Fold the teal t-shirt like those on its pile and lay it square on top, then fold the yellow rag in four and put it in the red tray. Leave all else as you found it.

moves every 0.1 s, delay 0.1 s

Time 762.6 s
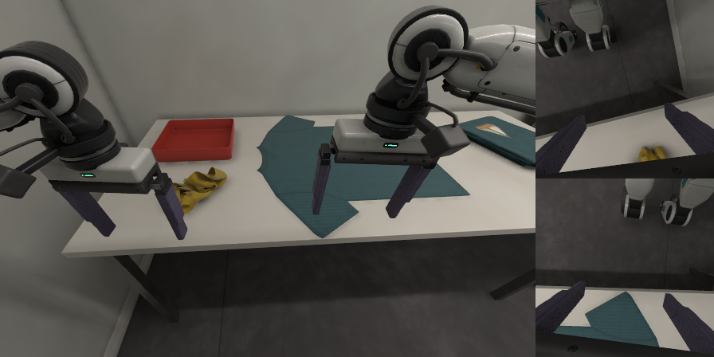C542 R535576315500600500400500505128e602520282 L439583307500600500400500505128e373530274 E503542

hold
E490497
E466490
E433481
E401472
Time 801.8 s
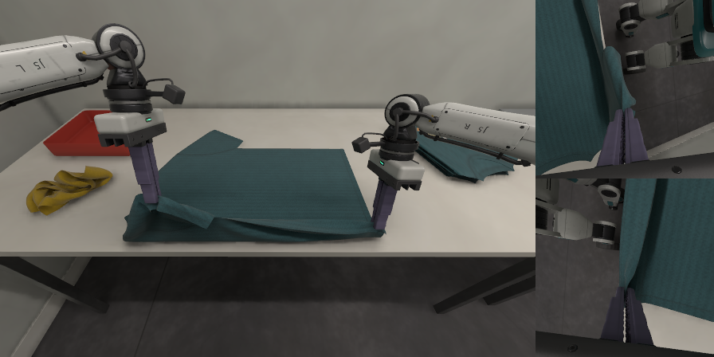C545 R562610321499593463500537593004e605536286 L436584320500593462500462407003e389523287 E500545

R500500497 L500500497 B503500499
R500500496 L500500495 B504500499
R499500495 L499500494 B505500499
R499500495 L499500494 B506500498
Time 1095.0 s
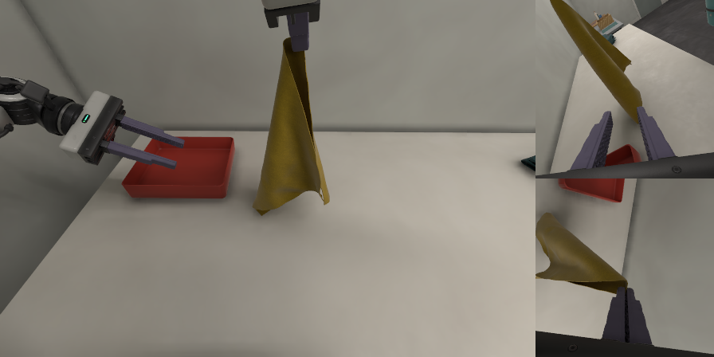C545 R508519344520569569500429571002e564471269 L450572340589545504487533406041e369543265 E500545

L513527503490494498500
L513525503490494499500
L512522503490493499500
L510519503490493499500
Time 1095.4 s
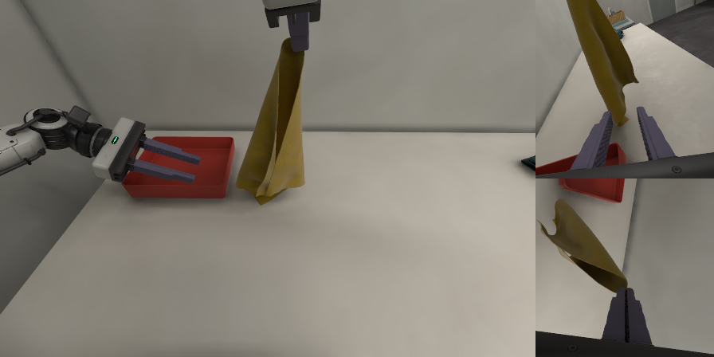C545 R508519344520569569500429571002e564471269 L455583341590543506497518402041e371547266 E500545

L508516502490493499500e502501503
L506511502490493499500
L504506501491494499500
L502503500495497499500
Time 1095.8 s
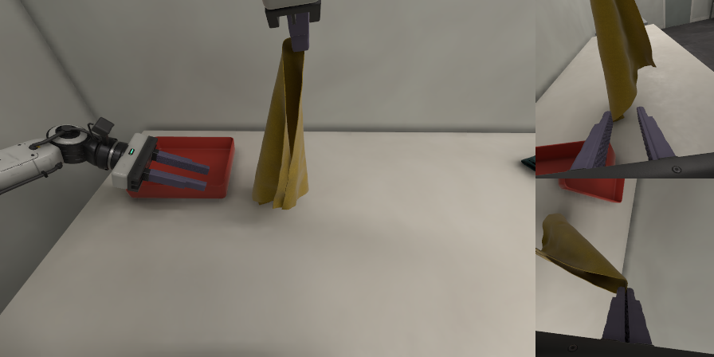C545 R508519344520569569500429571002e564471269 L459590342590542508508503400041e372548267 E500545

hold
hold
hold
hold
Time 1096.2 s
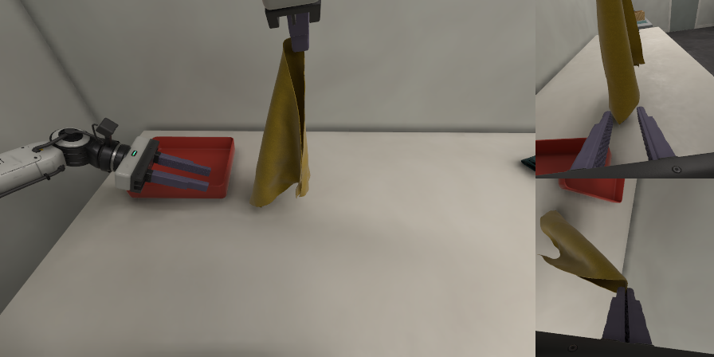C545 R508519344520569569500429571002e564471269 L459590342590542509509500400041e372548267 E500545

hold
hold
hold
hold
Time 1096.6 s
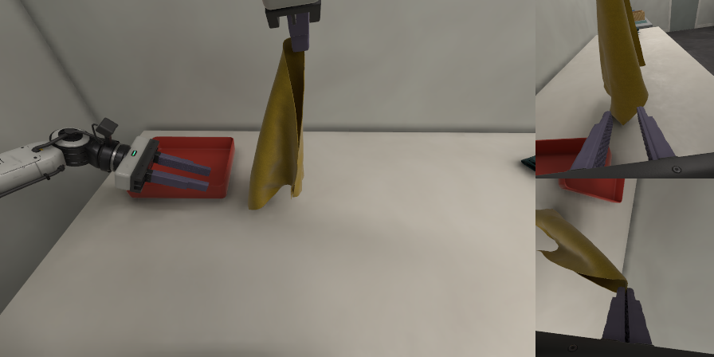C545 R508519344520569569500429571002e564471269 L459590342590542509509500400041e372548267 E500545

hold
hold
hold
hold
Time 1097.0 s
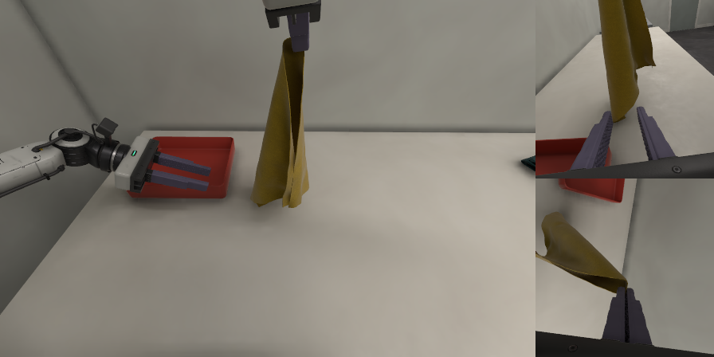C545 R508519344520569569500429571002e564471269 L459590342590542509509500400041e372548267 E500545

hold
hold
hold
hold
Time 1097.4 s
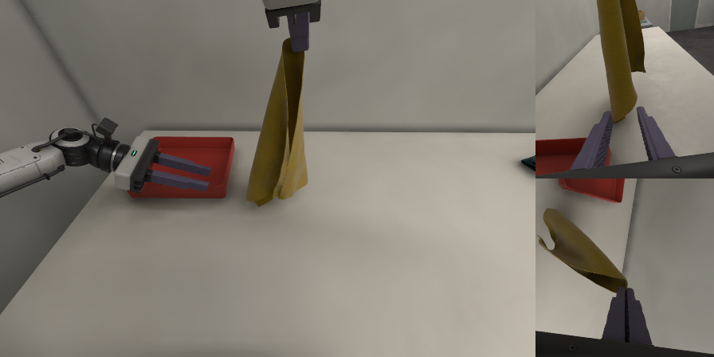C545 R508519344520569569500429571002e564471269 L459590342590542509509500400041e372548267 E500545

hold
hold
hold
hold
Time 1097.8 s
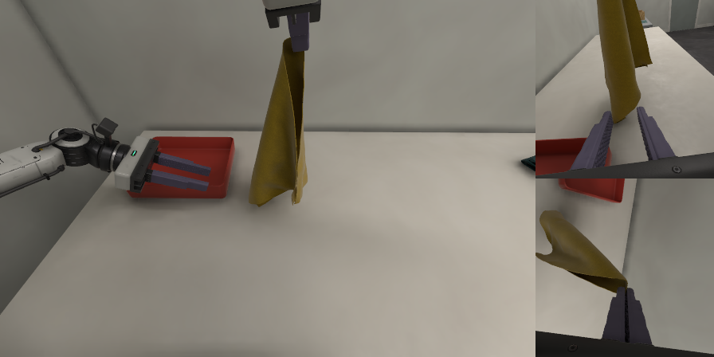C545 R508519344520569569500429571002e564471269 L459590342590542509509500400041e372548267 E500545

hold
hold
hold
hold
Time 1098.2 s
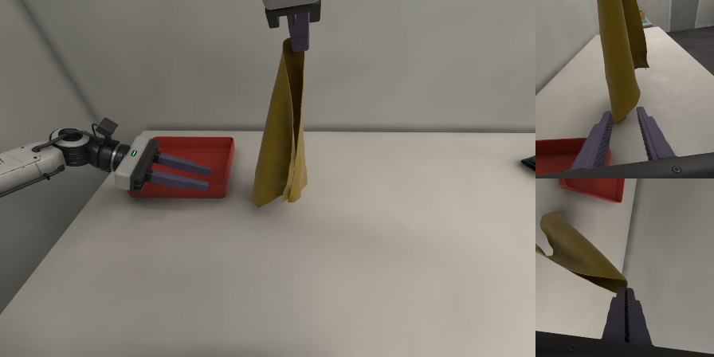C545 R508519344520569569500429571002e564471269 L459590342590542509509500400041e372548267 E500545

hold
hold
hold
hold
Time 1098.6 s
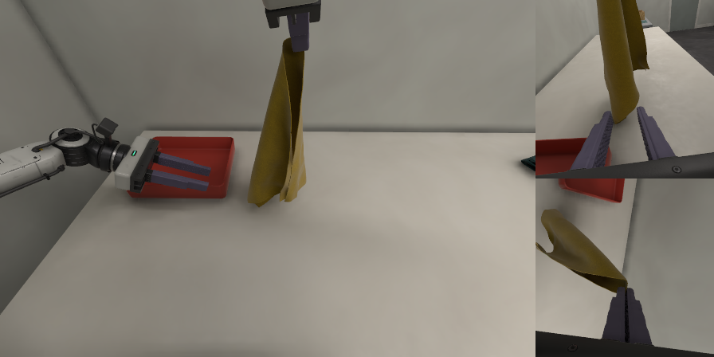C545 R508519344520569569500429571002e564471269 L459590342590542509509500400041e372548267 E500545

hold
hold
hold
hold
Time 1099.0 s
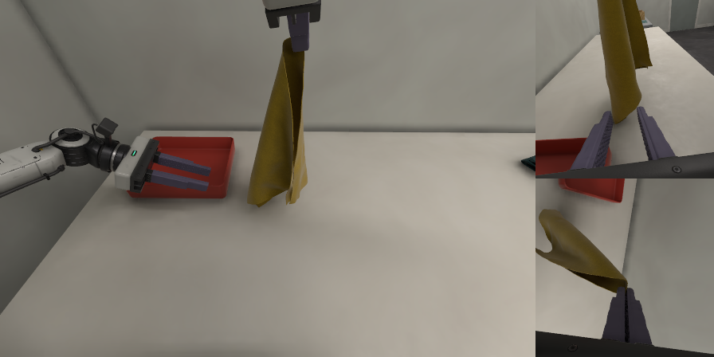C545 R508519344520569569500429571002e564471269 L459590342590542509509500400041e372548267 E500545

hold
hold
hold
hold
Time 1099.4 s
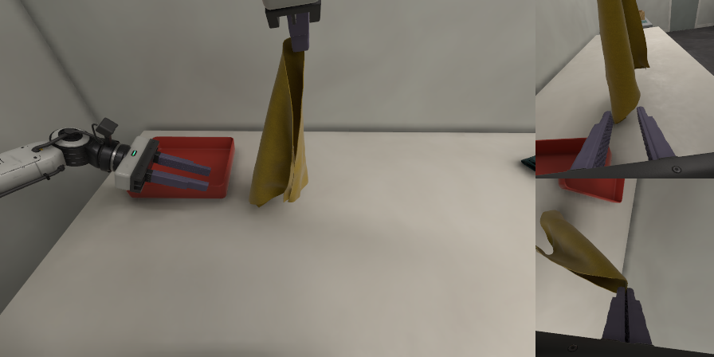C545 R508519344520569569500429571002e564471269 L459590342590542509509500400041e372548267 E500545

hold
hold
hold
hold
hold
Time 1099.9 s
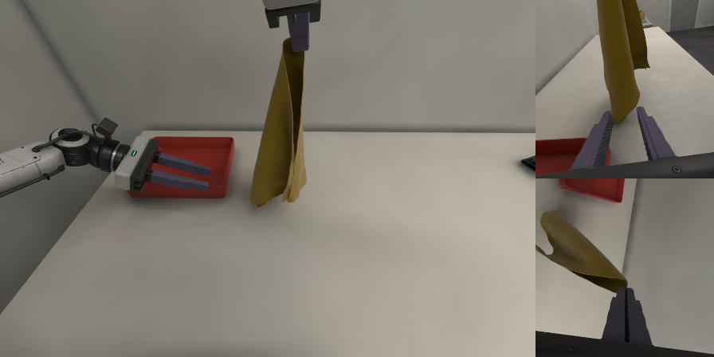C545 R508519344520569569500429571002e564471269 L459590342590542509509500400041e372548267 E500545

hold
hold
hold
hold
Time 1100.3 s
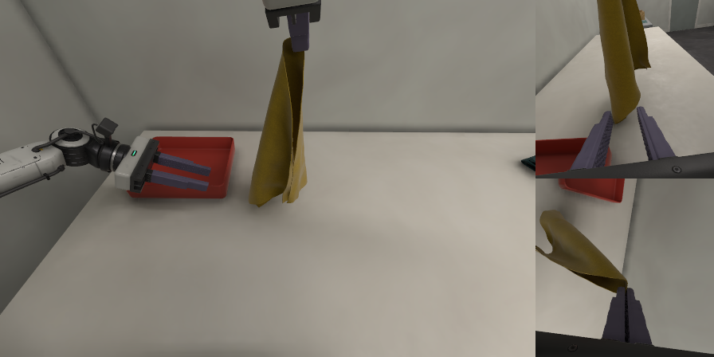C545 R508519344520569569500429571002e564471269 L459590342590542509509500400041e372548267 E500545

hold
hold
hold
hold
hold
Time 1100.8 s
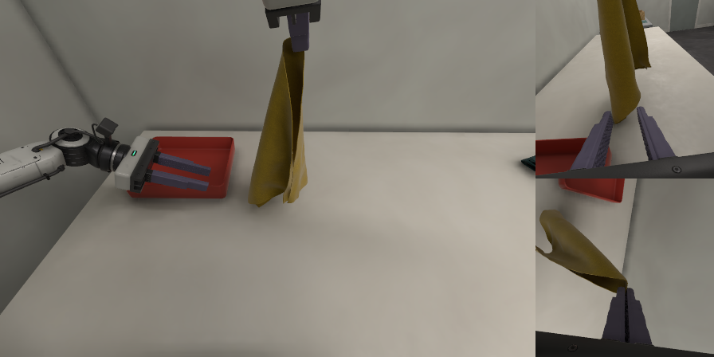C545 R508519344520569569500429571002e564471269 L459590342590542509509500400041e372548267 E500545

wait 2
R500500501 B499500500
R500500503 B498500500
R500500505 L500500500 B496500500
R500500506 B494500500
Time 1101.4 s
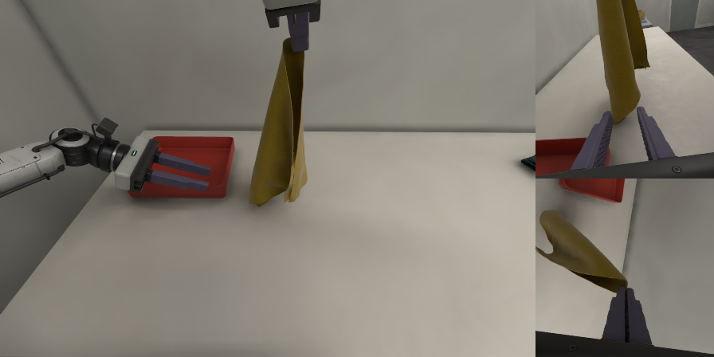C545 R508519345520569569500429571002e564471269 L459590342590542509509500400041e372548267 E500545

R500500507 B492500500
R500500509 B491500500
R499500511 B489500500
R499500512 B488500500
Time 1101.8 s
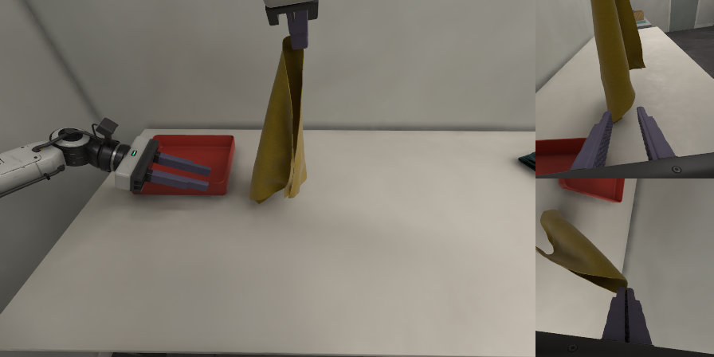C545 R508519349520569569500429571002e563472271 L459590342590542509509500400041e372548267 E500545

R500499512 B487500500
R501499514 B486500500
R501500516501500500500 B485500500
R500500515 B485500500
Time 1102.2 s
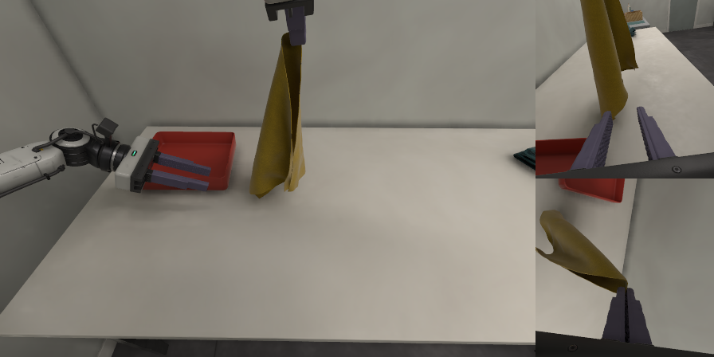C545 R508519355520569569500429571002e561474273 L459590342590542509509500400041e372548266 E500545

R499500515 B485500500
R499500517 B484500500
R500500517 B484500500
R500499516 B484500500
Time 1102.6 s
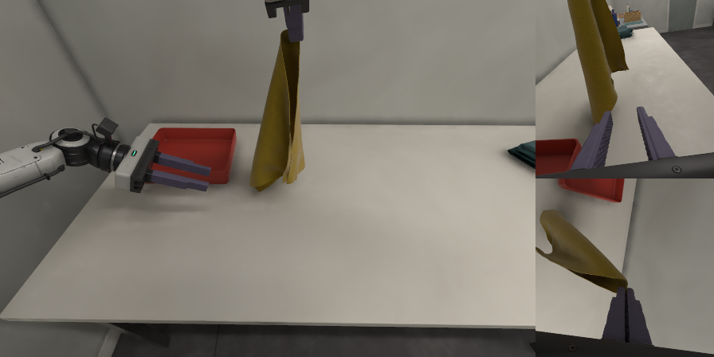C545 R508519362520569569500429571002e559477276 L459590342590542509509500400041e372548266 E500545

R500499516 B484500500
R500500515 B485500500
R500500514 B486500500
R500500514 B486500500
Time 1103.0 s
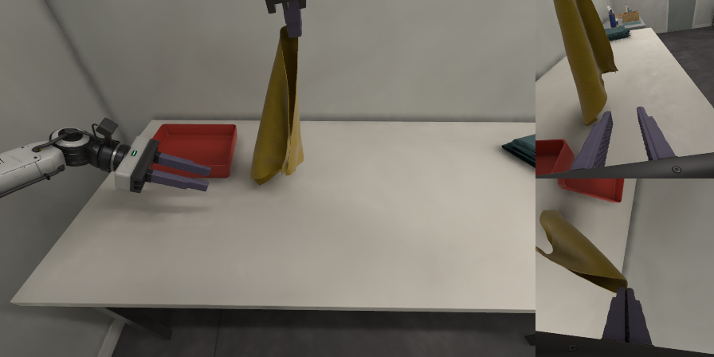C545 R508519368520569570500429571002e556479279 L459590342590542509509500400041e372548267 E500545

R500500513 B487500500
R500500511 B489500500
R500500510 B491500500
R500500509 B492500500
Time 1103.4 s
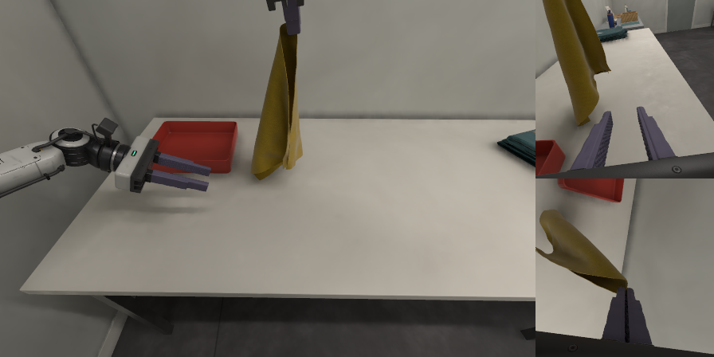C545 R508519374520569570500429570002e554482282 L459590342590542509509500400041e372548267 E500545

R500500507 B493500500
R500499504 B495500500
R500500503 B496500500
hold
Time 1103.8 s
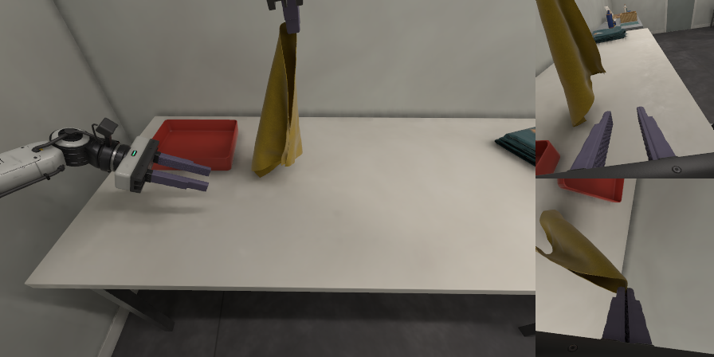C545 R508519376520569570500429570002e553483283 L459590342590542509509500400041e372548267 E500545

R500500501
hold
hold
hold
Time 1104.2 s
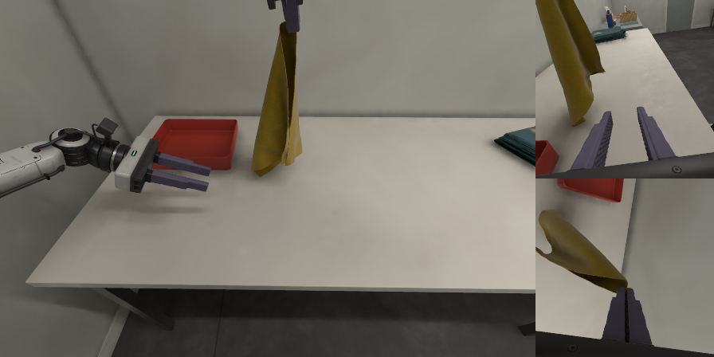C545 R508519377520569570500429570002e552483283 L459590342590542509509500400041e372548267 E500545

hold
hold
hold
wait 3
L504500501501493499496
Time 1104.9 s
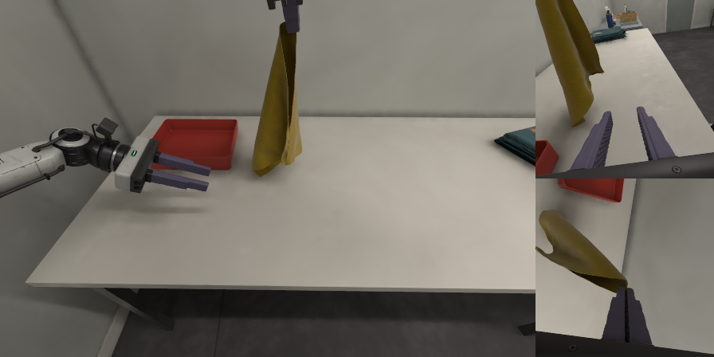C545 R508519377520569570500429570002e552483283 L459590342590542509509500400041e372548267 E500545

L508500502502485498494
L514499500503483497500
L520499498503483497500
L525499497502483497497
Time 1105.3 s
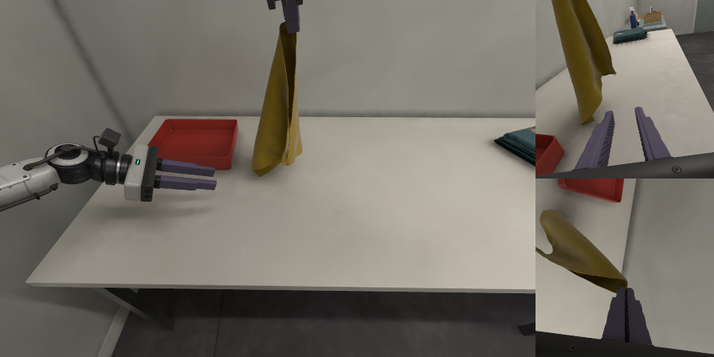C545 R508519377520569570500429570002e553483283 L465590342587538531533503405035e367548259 E500545

L527498497502483497494
L524498498502485498500
L522497498502488498500
L522497499502489497500e511466526
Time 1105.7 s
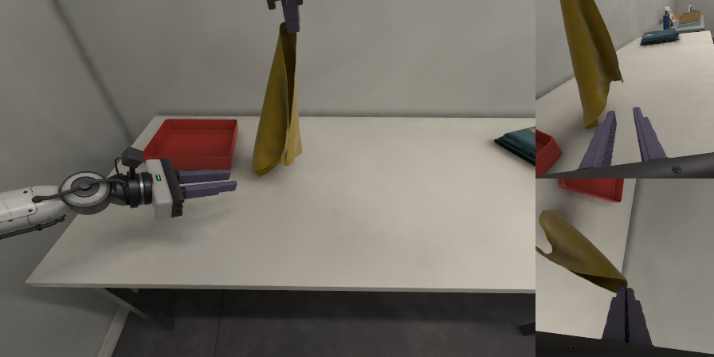C545 R508519377520569570500429570002e552483283 L477589341578533553554504416029e368542262 E500545

Re501500500 L522497500502487497500e520465534
L522500502502484498496e525476536
L522501504502482498500e531495537
L523502505502482498500e533510536
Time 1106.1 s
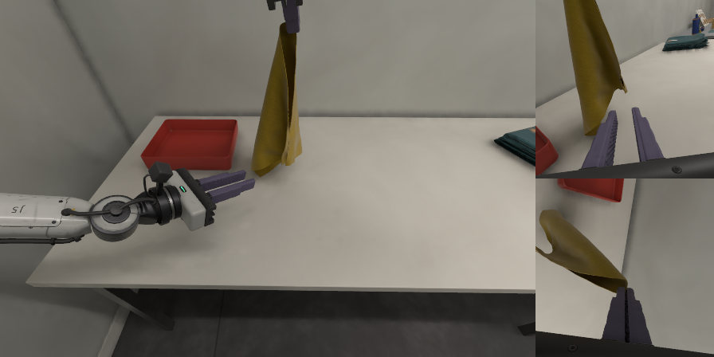C545 R508519377520569570500429570002e552483283 L486589342567529568571504429025e378532277 E500545

L524501506503483498500
L526501507503483498500
L527501507503482497500
L525500507503482497496
